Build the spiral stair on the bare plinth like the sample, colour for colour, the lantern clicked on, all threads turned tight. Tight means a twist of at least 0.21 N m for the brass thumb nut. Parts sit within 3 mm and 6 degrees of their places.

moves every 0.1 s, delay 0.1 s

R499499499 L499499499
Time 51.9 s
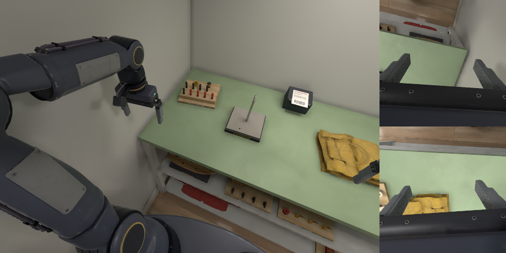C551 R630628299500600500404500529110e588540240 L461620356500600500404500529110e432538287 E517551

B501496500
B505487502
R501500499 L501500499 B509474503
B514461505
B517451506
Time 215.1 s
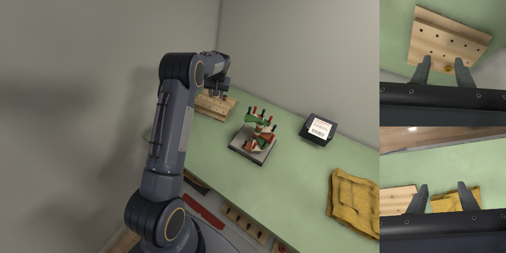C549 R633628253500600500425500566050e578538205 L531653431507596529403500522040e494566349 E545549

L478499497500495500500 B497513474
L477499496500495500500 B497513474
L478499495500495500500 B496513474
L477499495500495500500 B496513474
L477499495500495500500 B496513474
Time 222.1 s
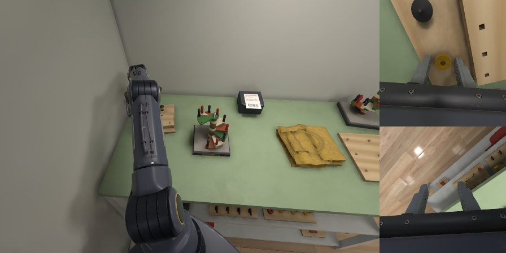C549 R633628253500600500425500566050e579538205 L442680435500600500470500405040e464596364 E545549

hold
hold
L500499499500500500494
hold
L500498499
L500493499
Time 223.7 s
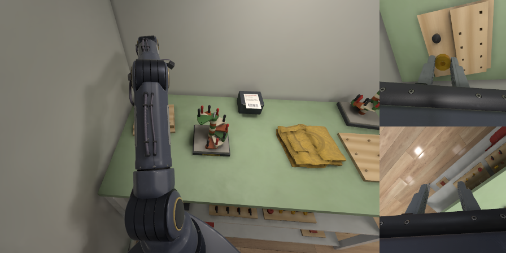C549 R633628253500600500425500566050e579538206 L461645432500600500482500402025e474573356 E545549

L546459484500491500500
L551473476500489500500
L553487470500489500500
L555495466500488500500
L553498464500488500500
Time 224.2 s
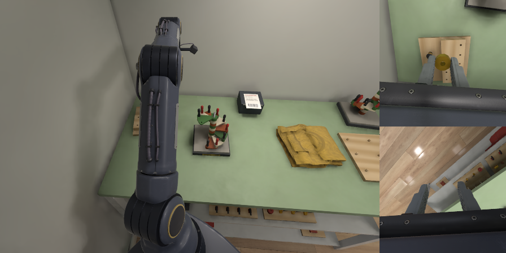C549 R633628253500600500425500566050e578538205 L485628423500600501499500400025e484559345 E545549

L551501460499488500500
L547502456499488499500
L542504453500488499500
L537505451500489500500
L531505455500490500500
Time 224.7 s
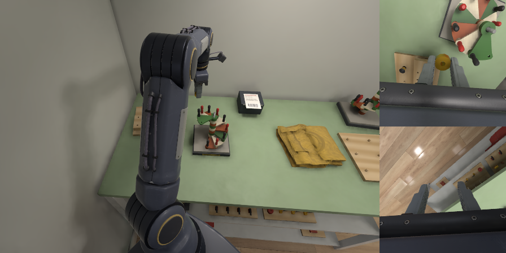C549 R633628253500600500425500566050e578538206 L510629402500600500520500402025e490547330 E545549

L524504464500492500500
L515502476499495500500
L509501485499497500500
L504500493
L501500497
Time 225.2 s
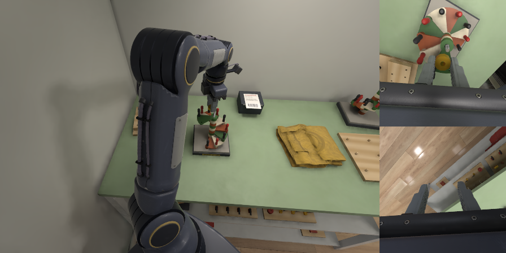C549 R633628253500600500425500566050e578538206 L522631386499600500532500405025e490542321 E545549

hold
hold
hold
hold
L500499499500496500500
L501500500501492500500
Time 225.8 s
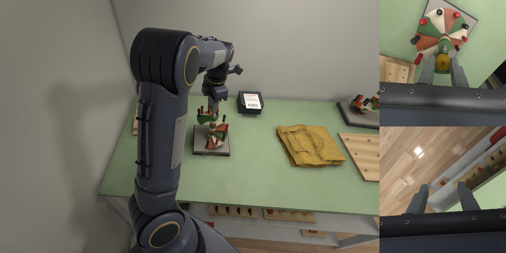C549 R633628253500600500425500566050e578538206 L522631386500600500532500405025e490542321 E545549

L503501500501485500500
L504501499500478500500
L506501499500473500500
L505502500500474500500
L503505500500481500500
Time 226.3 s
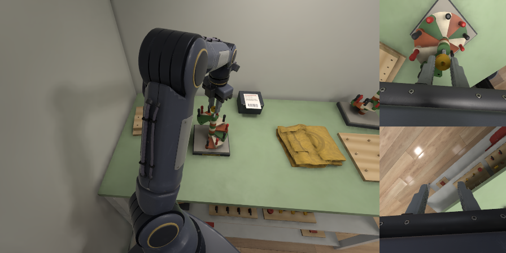C549 R633628253500600500425500566050e578538206 L524632386499600500563500422025e493543321 E545549

L502508499500489499500
L500511499
L499513499500499500500
L499512499
L500509499500504500500
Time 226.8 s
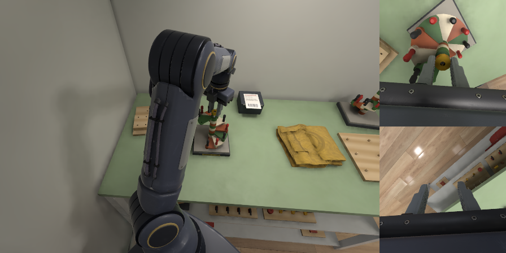C549 R633628253500600500425500566050e578538206 L525638386500600500574500432025e496544322 E545549

L499505499501524500500
L499502499500546500500
L500499499500558500500
L500499499500559500500
L500499499500559500500
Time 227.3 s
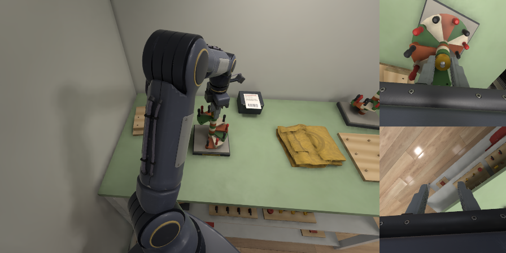C549 R633628253500600500425500566050e578538206 L525640386500600500518500402025e494544324 E545549

L500499499500560500500
L500499499499561500500
L500499499499561500500
L500499499500560500500
L500499499500560500500
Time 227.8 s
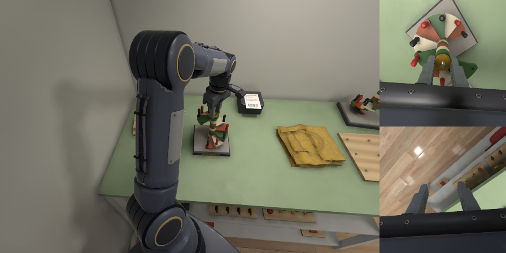C549 R633628253500600500425500566050e578538206 L525640386500600500423500436025e488545327 E545549

L500499499499561500500
L500499499499560500500
L500499499500560500500
L500499499500561500500
L500499499500560500500
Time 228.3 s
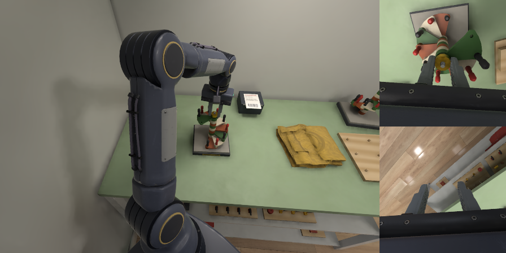C549 R633628253500600500425500566050e579538206 L525640386500600500407500537025e483546329 E545549

L500499499500561500500
L500499499500561500500
L500499499500561500500
L500499499500561500500
L500499499500560500500
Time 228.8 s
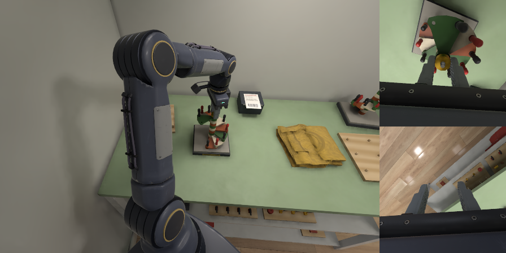C549 R633628253500600500425500566050e579538206 L525640386500600500489500599025e479548332 E545549

L500499499500561500500
L500499499500561500500
L500499499500560500500
L500499499500561500500
L500499499500561500500
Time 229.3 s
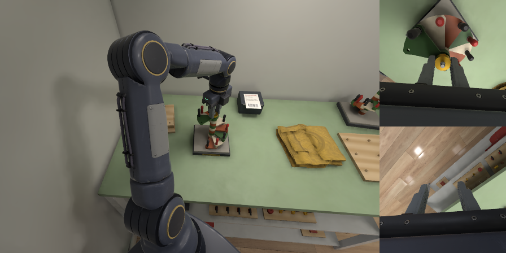C549 R633628253500600500425500566050e579538206 L525640386500600500582500557025e475549334 E545549

L500499499500561500500
L500499499500560500500e491507508
L500499499500557500500
L500499499500537500500
L500499499500515500500
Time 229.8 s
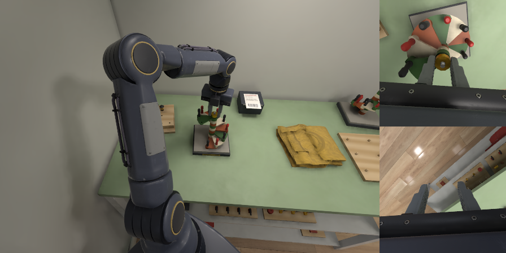C549 R633628253500600500425500566050e579538206 L525640386500600500591500460025e471552337 E545549

hold
hold
L500499499500500500510
L500499499500500500509
hold
hold
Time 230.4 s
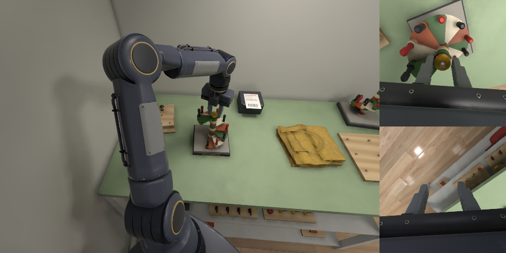C549 R633628253500600500425500566050e579538206 L525640386500600500589500454035e471552337 E545549

L499499499500496501500
L499499499500476500500
L499500500500455500500
L499499499500443500500
L499499499500441500500
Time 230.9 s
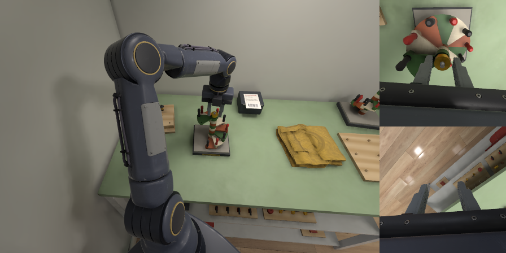C549 R633628253500600500425500566050e578538206 L525640386500600500600500496034e472552336 E545549

L499499499501441500500
L500500499500441500500
L500499499500441500500
L500499499500441500500
L499499499500441500500
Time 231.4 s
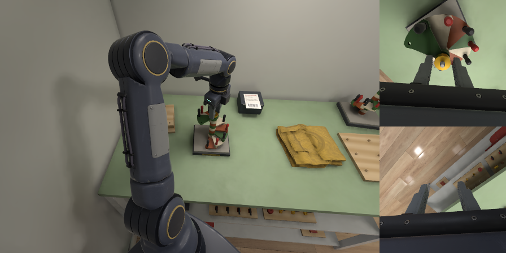C549 R633628253500600500425500566050e578538206 L525640386500600500553500585034e475549334 E545549

L499500499500441500500
L499499500500440500500
L500499500500440500500
L500499499500441500500
L499500499500441500500
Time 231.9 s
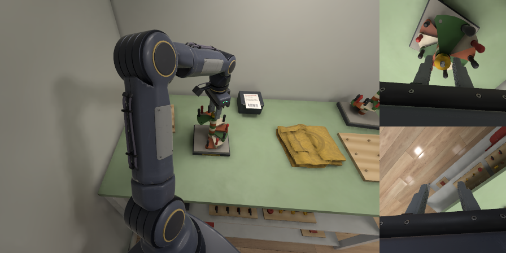C549 R633628253500600500425500566050e578538206 L525640386500600500452500588034e479548332 E545549

L499499499500442500500
L499499499500440500500
L500499499500441500500
L500500499500440500500
L500499499500441500500
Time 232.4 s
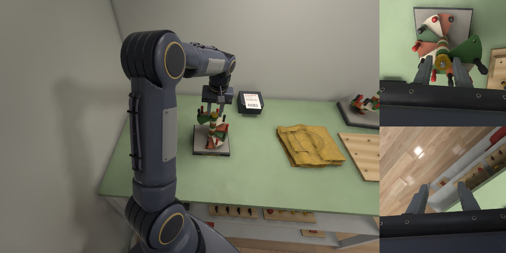C549 R633628253500600500425500566050e578538206 L525640386500600500400500502034e483546329 E545549

L499499499500440500500
L499499500500441500500
L499500500500441500500
L499499499501442500500
L499499499501440500500
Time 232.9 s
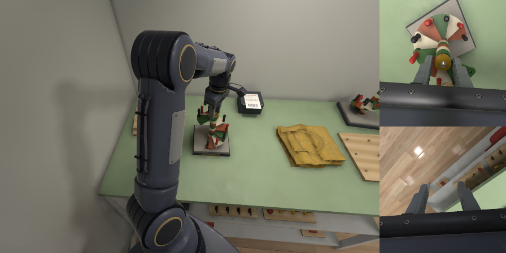C549 R633628253500600500425500566050e578538206 L525640386500600500448500414034e488545327 E545549

L500499499500439500500
L500500500500445500489
L499500499500465500500
L499499499500486500500
L499499499
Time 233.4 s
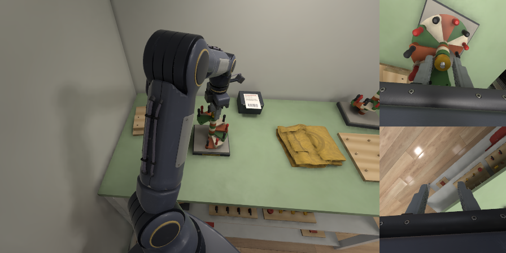C549 R633628253500600500425500566050e578538206 L525640386500600500531500405030e494545324 E545549

hold
hold
L500499499500504500497
L500499499500524500500
L500499499500546500500
L499499499500558500500
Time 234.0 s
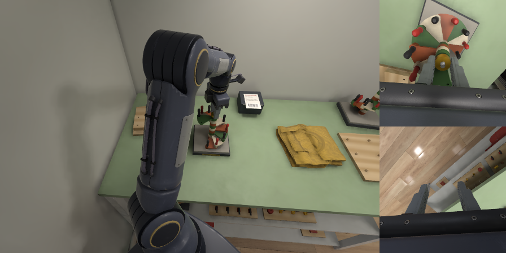C549 R633628253500600500425500566050e578538206 L525640386500600500519500402026e493545324 E545549

L499499499500561500500
L500499499500560500500
L500499499500559500500
L500499500500560500500
L500499500499561500500
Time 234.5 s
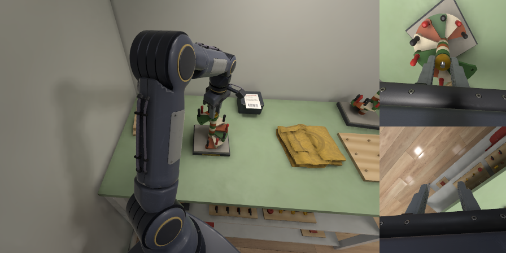C549 R633628253500600500425500566050e578538206 L525640386500600500425500434026e487545327 E545549

L500499500499561500500
L500499500500559500500
L500499500500559499500
L500499500500559499500
L500499500500561500500
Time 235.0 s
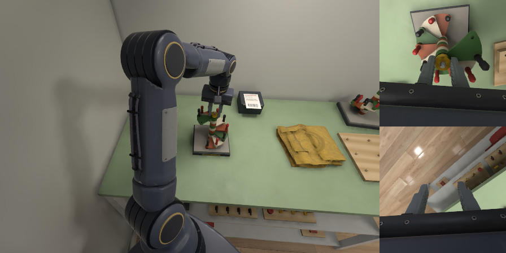C549 R633628253500600500425500566050e578538206 L525640386500600500406500534026e483547330 E545549

L500499500500560500500
L500499500500560499500
L500499499500561499500
L500499499501560500500
L500499499500560500500
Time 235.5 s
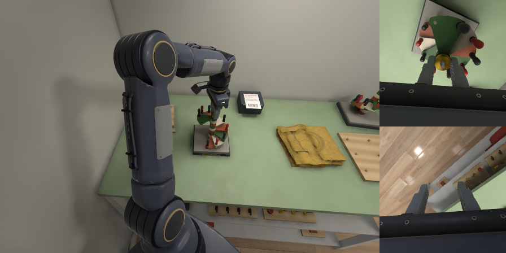C549 R633628253500600500425500566050e579538206 L525640386500600499486501599026e479548332 E545549

L500499499500561500500
L500499499500558499500
L500499499500544499500
L500499499500531500500
L500499499500522500500
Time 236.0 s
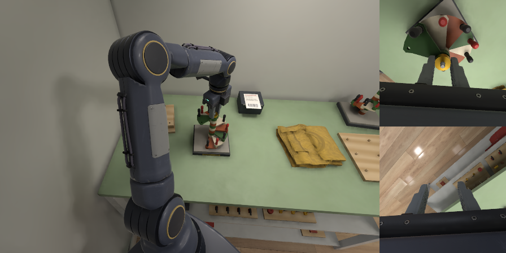C549 R633628253500600500425500566050e578538206 L525640386500600500575500567026e475549334 E545549

L500499499500520500500
L500499499500519500500
L500499499500522500500
L500499499500536500500e493505506
L500499499500551500500
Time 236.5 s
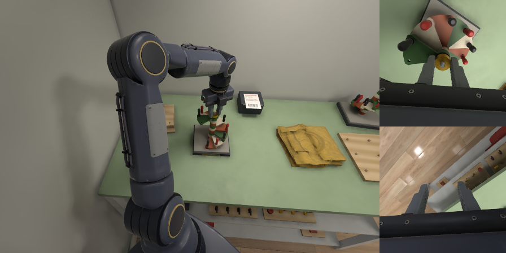C549 R633628253500600500425500566050e578538206 L525640386500600500594500534026e474550335 E545549

L500499499500558500500
L500499499500556500500
L500499499500537500500
hold
L500499499500503500500
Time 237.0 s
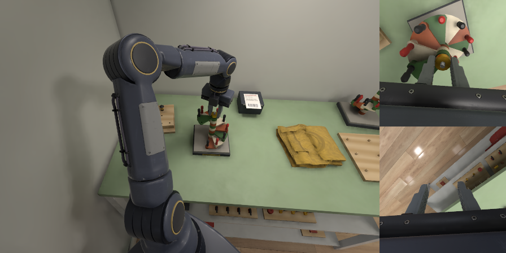C549 R633628253500600500425500566050e579538206 L525640386500600500587501451026e471553337 E545549

hold
hold
L500499499500499500508
L500499499500495499500
L500499499500476499500
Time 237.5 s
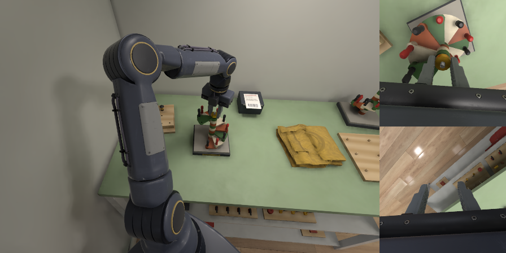C549 R633628253500600500425500566050e579538206 L525640386499600500586501449026e471553337 E545549

L499500499500455500500
L499499499500444500500
L499499499500441500500
L499499499500441500500
L499500500500441500500
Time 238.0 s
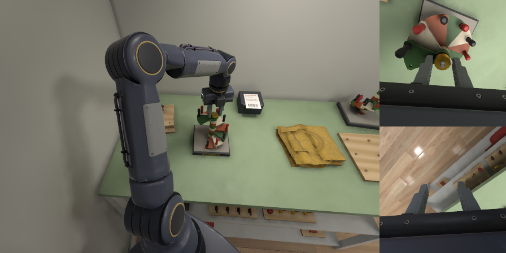C549 R633628253500600500425500566050e578538206 L525640386500600500596500529034e473551336 E545549

L500499500500440500500
L500499499500441500500
L500499499500441500500
L499500499500440500500
L499499499500441500500
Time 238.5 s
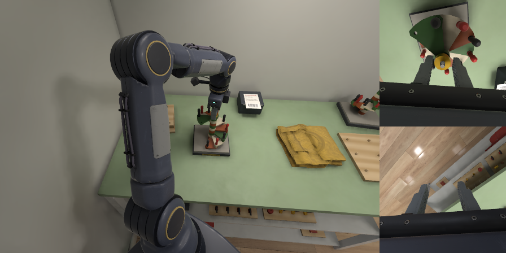C549 R633628253500600500425500566050e578538206 L525640386500600500520500598034e477549333 E545549

L499499499500442500500
L499499499500441500500
L500499499500442500500
L500499499500441500500
L500500499500440500500
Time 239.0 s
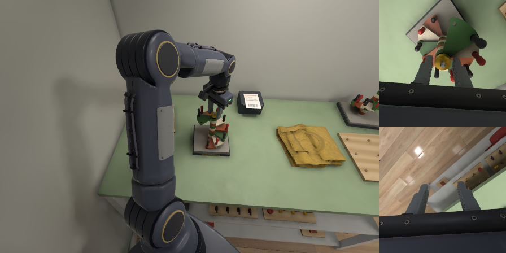C549 R633628253500600500425500566050e578538206 L525640386500600500425500567034e481547331 E545549

L499500499500441500500
L499499499500440500500
L499499499500440500500
L499499500500441500500
L500500500500441500500
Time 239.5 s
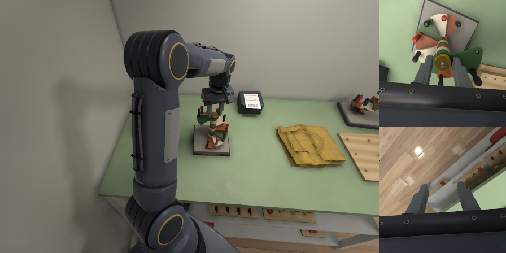C549 R633628253500600500425500566050e578538206 L525640386500600500406500467034e485546328 E545549

L500499499500441500500
L499499499500441500500
L499499499500441500500
L499500499500441500500
L500499499501445500490
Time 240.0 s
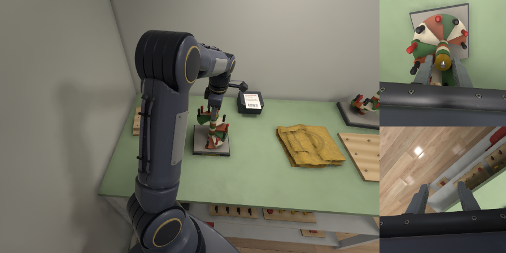C549 R633628253500600500425500566050e578538206 L525640386500600500483500402034e490545326 E545549

L499499499501465500500
L500499499500486500500
hold
hold
L499500499500500500497
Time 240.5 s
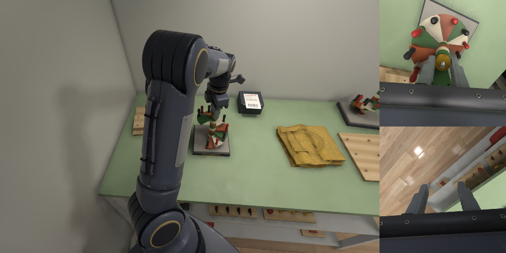C549 R633628253500600500425500566050e578538206 L525640386500600500525500403026e493545324 E545549

L499500499500504500500
L499500499500524500500
L499500499500545500500
L499500499500556500500
L499500499500559500500
L500500499500559500500
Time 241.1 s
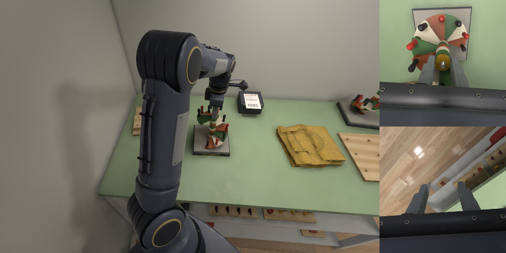C549 R633628253500600500425500566050e578538206 L525640386500600500472500404026e490545326 E545549

L500500500500558500500
L500500500500560500500
L500500500500561500500
L500500500500560500500
L500500500500558500500
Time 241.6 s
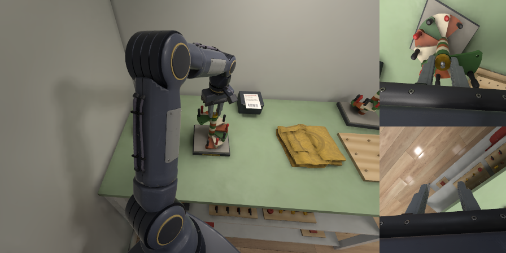C549 R633628253500600500425500566050e579538206 L525640386500600500403500478026e485546328 E545549

L500500500500558500500
L500500500500560500500
L500500500500560500500
L500500500500560500500
L500500500500559500500
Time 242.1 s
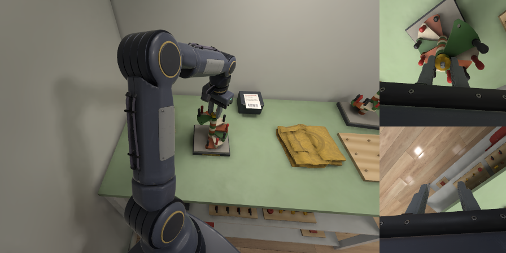C549 R633628253500600500425500566050e579538206 L525640386500600500432500573026e481547331 E545549

L500500500500559500500
L500500499500560500500
L500500499500560500500
L500500499499560500500
L500500499499559500500
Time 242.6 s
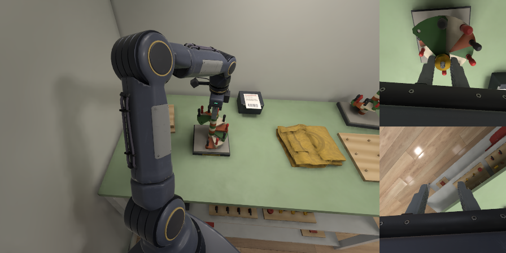C549 R633628253500600500425500566050e579538206 L525640386500600500530500595026e477549333 E545549

L500500499500560499500
L500499499500560499500
L500499499500560500500e491506507
L500499499500559500500
L500499499500559500500
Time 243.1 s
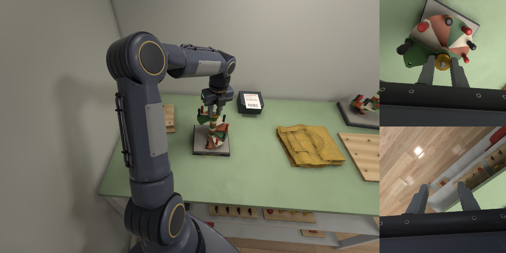C549 R633628253500600500425500566050e578538206 L525640386500600500598500520026e473551335 E545549

L500499499500555500500
L500499499500536500500
hold
hold
hold
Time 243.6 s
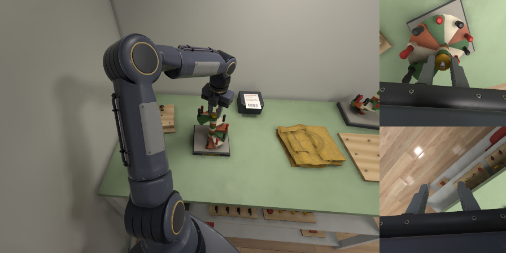C549 R633628253500600500425500566050e578538206 L525640386500600500586500448026e471553337 E545549

L500499499500500500508
hold
hold
hold
L499500499500487500500
L499500499500465500500
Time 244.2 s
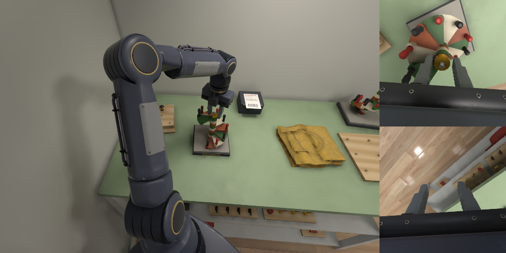C549 R633628253500600500425500566050e578538206 L525640386500600500586500449034e471553337 E545549

L499499499500447500500
L500499499500441499500
L499499500501440500500
L499499499500441500500
L500499499500441500500
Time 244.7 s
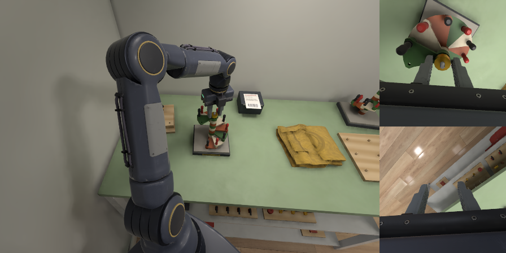C549 R633628253500600500425500566050e578538206 L525640386500600500592500540034e474551335 E545549

L499499499500441500500
L500499499500441500500
L499500499500441500500
L500500499500440500500
L499499499500440500500
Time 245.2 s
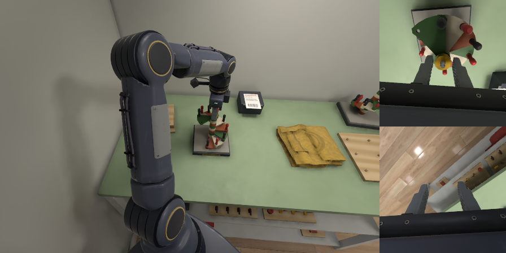C549 R633628253500600500425500566050e578538206 L525640386500600500510500600034e477549333 E545549

L499499499500442500500
L499499500500441500500
L500499500500441500500
L500499499500440500500
L499500499500441500500
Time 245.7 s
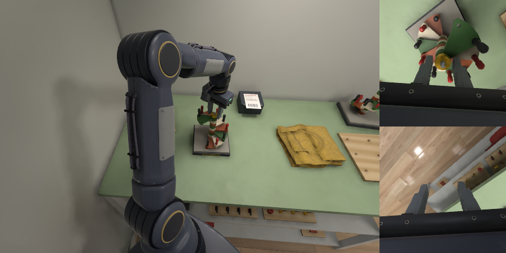C549 R633628253500600500425500566050e578538206 L525640386500600500418500557034e481547331 E545549

L499500499500442500500
L500499499500441500500
L500499499500440500500
L499499499500441500500
L499499499500441500500
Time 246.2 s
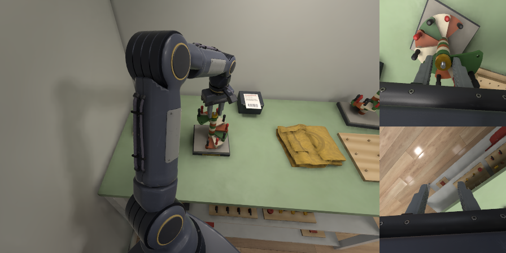C549 R633628253500600500425500566050e578538206 L525640386500600500409500458034e486546328 E545549

L499499499500441500500
L500500499500440500500
L500500500500440500500e509499496
L499499500500441500500
L499499499500453500490
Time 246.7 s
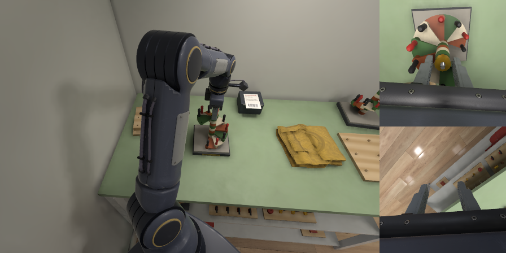C549 R633628253500600500425500566050e578538206 L525640386500600500493500400034e491545326 E545549

L500499499501476500500
hold
hold
L498499499499501500497
hold
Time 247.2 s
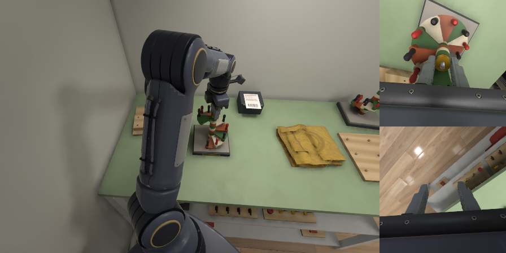C549 R633628253500600500425500566050e578538206 L525640386500600500525500403026e493545324 E545549

L499499499500513500500
L499500499500535500500
L499500499500552500500
L499500499500558500500
L499500500500560500500
